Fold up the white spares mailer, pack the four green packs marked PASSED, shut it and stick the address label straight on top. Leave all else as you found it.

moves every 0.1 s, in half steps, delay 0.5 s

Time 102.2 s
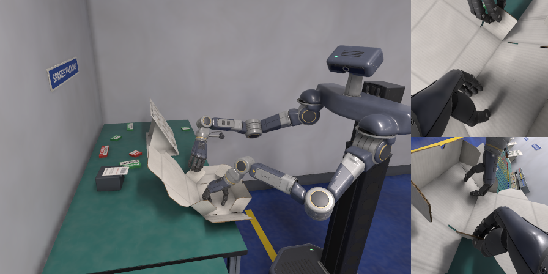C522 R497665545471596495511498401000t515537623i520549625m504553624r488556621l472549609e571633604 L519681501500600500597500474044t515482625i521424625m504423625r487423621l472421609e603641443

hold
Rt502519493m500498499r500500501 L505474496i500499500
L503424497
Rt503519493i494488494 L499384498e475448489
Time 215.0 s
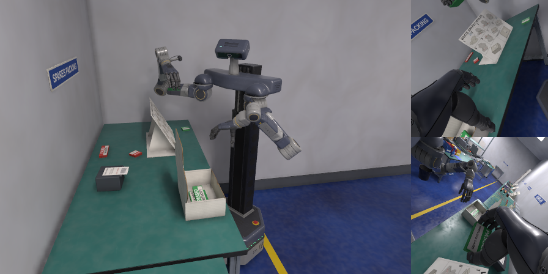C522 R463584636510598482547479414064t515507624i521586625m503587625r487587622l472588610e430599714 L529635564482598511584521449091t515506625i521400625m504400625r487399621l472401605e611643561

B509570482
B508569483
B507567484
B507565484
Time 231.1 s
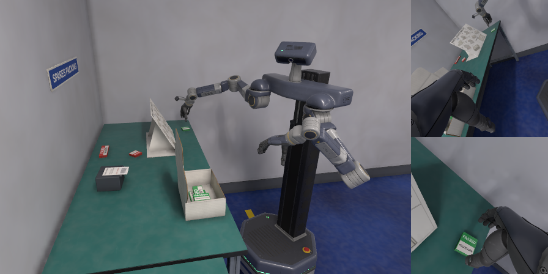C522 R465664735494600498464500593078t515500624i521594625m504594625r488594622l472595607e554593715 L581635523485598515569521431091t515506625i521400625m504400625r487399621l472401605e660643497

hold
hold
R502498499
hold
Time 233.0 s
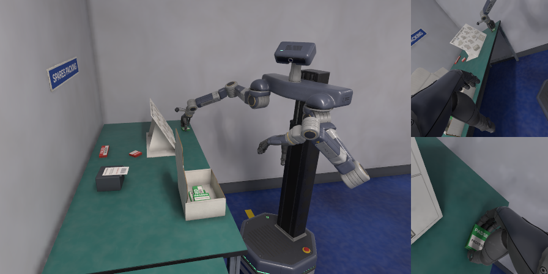C522 R464681735494600498464500593054t515511624i521580625m504580625r488580622l472581609e551602715 L581635523485598515569521431091t515506625i521400625m504400625r487399621l472401605e660643497

R502462499t501524496i500486498m500492499r500496499l500498500
R503434501t500524496
R503408501l500498500e512450501
R503392501e513440499
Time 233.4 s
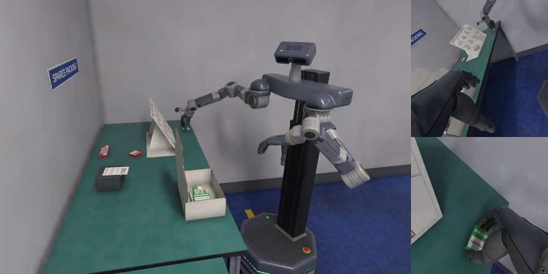C522 R464681735494600498464500593052t516511625i521578625m504579625r488578622l472577609e551602715 L581635523485598515569521431091t515506625i521400625m504400625r487399621l472401605e660643497

R502388499e514442496
R503414497
R504460498
R503492501
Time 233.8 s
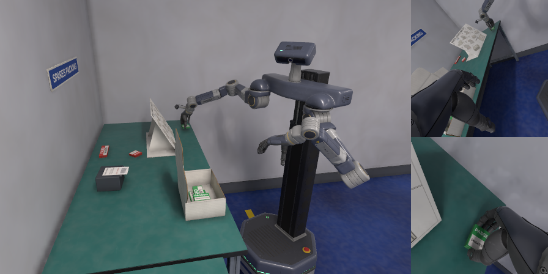C522 R464673735494600498464500593050t516513624i521578625m504578625r488578622l472575609e553598715 L581635523485598515569521431091t515506625i521400625m504400625r487399621l472401605e660643497

hold
hold
hold
R510498445500490500500
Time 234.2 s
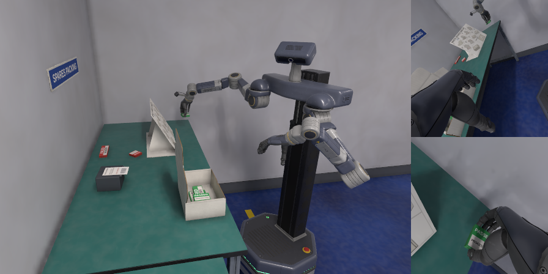C522 R464652735493600498464500593050t516513624i521578625m504578625r488578622l472575609e555586715 L581635523485598515569521431091t515506625i521400625m504400625r487399621l472401605e660643497

R518498389500480500500e515476500
R521496367500476500500t499524495e511484500
R524498368500476500500e503500501
R522498369500476500500e493506499
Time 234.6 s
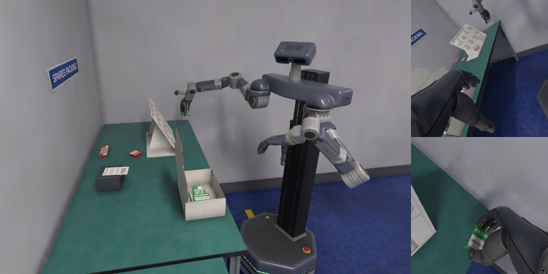C522 R464651735494600498464500593050t516513624i521578625m504578625r488578622l472575609e556586715 L581635523485598515569521431091t515506625i521400625m504400625r487399621l472401605e660643497

R520500370500474500500e481500493
R520500370499474498500e473496488
R520498370499476498500
R520498370498476501500e455524483
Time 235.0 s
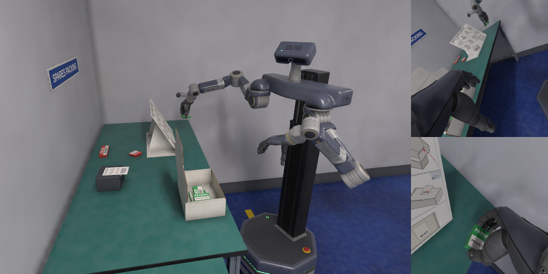C522 R467651716494600497453500588050t516513624i521578625m504578625r488578622l472575609e558583715 L581635523485598515569521431091t515506625i521400625m504400625r487399621l472401605e660643497

R520500370498476501500
R521500372499476498500
R521498372499476498500e433500453
R520498370500474500500e432496447
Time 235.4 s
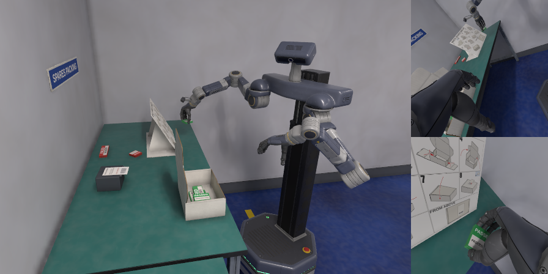C522 R472651688495600496437499578050t515513624i521578625m504578625r488578622l472575609e554583714 L581635523485598515569521431091t515506625i521400625m504400625r487399621l472401605e660643497

R520498370500474500500e430498437
R521500372500476500500e428512427
R521500372498476501500e431524426
R521500372497476499500e437518414
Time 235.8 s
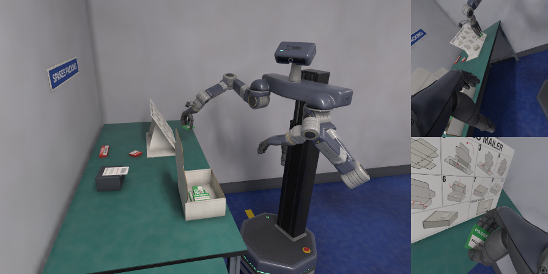C522 R476651659495600495424499566050t515513624i521578625m504578625r488578622l472575609e543587708 L581635523485598515569521431091t515506625i521400625m504400625r487399621l472401605e660643497

R521498372499476498500e443508403
R521498372500476500500e451506401
R520498370498474501500e460506397
R519500373498474501500e469508398
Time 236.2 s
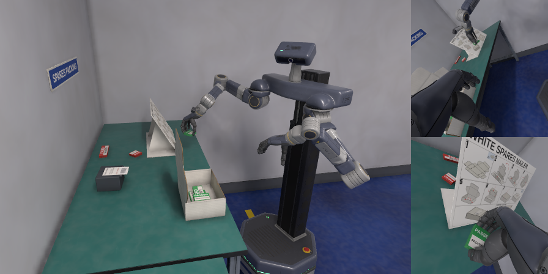C522 R480651630496600495413499550050t515513624i521578625m504578625r488578622l472575609e527587694 L581635523485598515569521431091t515506625i521400625m504400625r487399621l472401605e660643497

R519498373498476501500e477518394
R521498372498476501500
R521498372500476500500
R520500375500476500500e503510394
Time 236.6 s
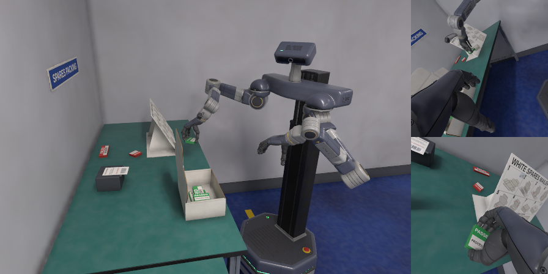C522 R485651602498600494406500533050t515513624i521578625m504578625r488578622l472575609e515590674 L581635523485598515569521431091t515506625i521400625m504400625r487399621l472401605e660643497

R520498375498476501500e511504398
R520498375498476501500e519508397
R519500373498476501500e527512400
R519500373498474501500e536512396
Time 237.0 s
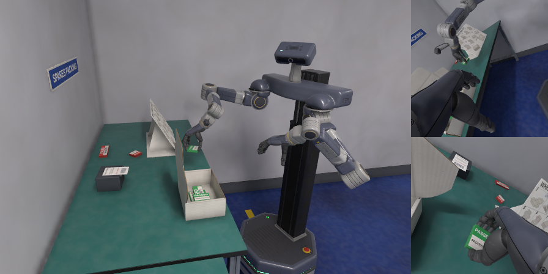C522 R489651573499600493401500515050t515513624i521578625m504578625r488578622l472575609e510593651 L581636523485598515569521431091t515506625i521400625m504400625r487399621l472401605e660643497

R517506383498476501500e541516407
R513536413498484501500e537528431
R508568450498490501500e524540456
R500580480
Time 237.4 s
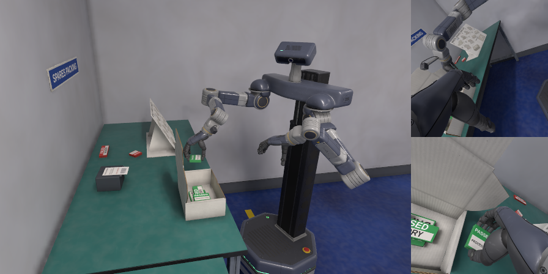C522 R494651544501600494400500497050t515513624i521578625m504578625r488578622l472575609e512595627 L581636523485598515569521431091t515506625i521400625m504400625r487399621l472401605e660643497

R497580499
R498560505
R500538504
R500516504
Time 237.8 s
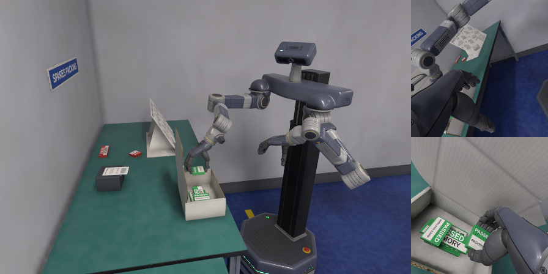C522 R498655519502600494402501480050t515513624i521578625m504578625r488578622l472575609e521599607 L581636522485598515569521431091t515506625i521400625m504400625r487399621l472401605e660643497

R502504504498500501500
hold
hold
hold
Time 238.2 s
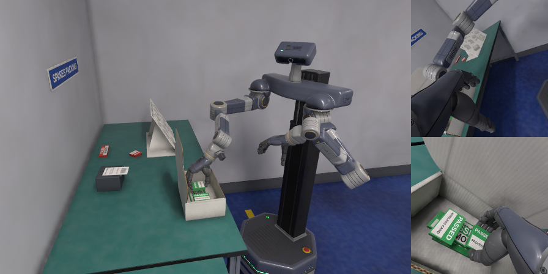C522 R498671516502600494402501478050t515513624i521578625m504578625r488578622l472575609e523608604 L581636523485598515569521431091t515506625i521400625m504400625r487399621l472401605e660643497

hold
R500500504
R499500507
hold
